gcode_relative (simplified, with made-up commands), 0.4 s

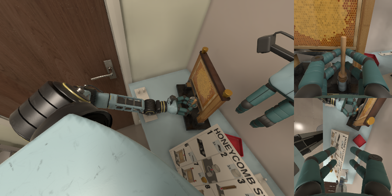R 350 -60 1291, 0 0 -100, 93 -36 0, 33, tips 18 -25 131, 19 25 131, -19 25 131, -19 -25 131. L 488 64 986, 68 -73 1, -73 -68 1, 6, tips 19 12 130, 19 -11 131, -19 -11 130, -19 11 130. Base. Camera 107 46 1519, 42 35 -84, 65 -76 0

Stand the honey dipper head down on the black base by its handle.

T2 G91 G1 X-0.4 Y0.1 Z-16.3 A0.3 B0.3 C0.0 S0.0
